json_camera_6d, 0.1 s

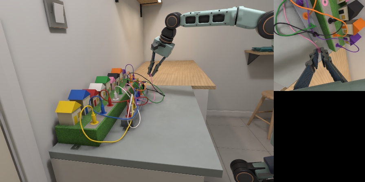R 82 -106 883, -30 74 61, -85 -49 18, 11. Base. Camera 303, -5 -95 -31
{"arm": {"position": [0.082, -0.106, 0.883], "rotation": [-0.428, 0.468, -0.773, -0.854, -0.489, 0.177], "gripper": 0.011}, "base": [0.000, 0.000, 0.000]}

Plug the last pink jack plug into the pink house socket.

{"arm": {"position": [0.087, -0.112, 0.846], "rotation": [-0.521, 0.257, -0.814, -0.737, -0.617, 0.277], "gripper": 0.000}, "base": [0.000, 0.000, 0.000]}
